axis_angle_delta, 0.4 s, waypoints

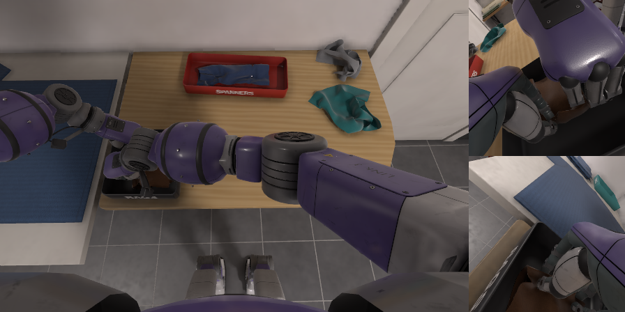R 297 283 32, 14 0 -99, 0 100 0, 0, tips 15 38 124, 19 53 125, 6 45 62, -10 43 56. L 372 283 31, -6 0 -100, 0 100 0, 0, tips 16 -38 124, 18 -54 124, 6 -45 62, -10 -43 56. Base. Head 0 66. Camera 89 0 639, 41 0 -91, 0 -100 0

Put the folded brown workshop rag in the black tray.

right position: 0.0 0.5 -0.6; rotation: 0.55 -0.82 -0.19 0.2; thumb: 0.2 1.7 -0.6; index: 0.1 -1.4 -0.6; middle: 0.0 0.0 0.0; ring: 0.0 -0.1 0.0
left position: 0.1 0.5 -0.6; rotation: 0.92 -0.37 -0.12 0.1; thumb: 0.1 -1.5 -0.6; index: 0.1 1.4 -0.6; middle: 0.0 0.0 0.0; ring: 0.0 0.0 0.0
base: 0.0 0.0 0.0
head: 0.0 -0.1
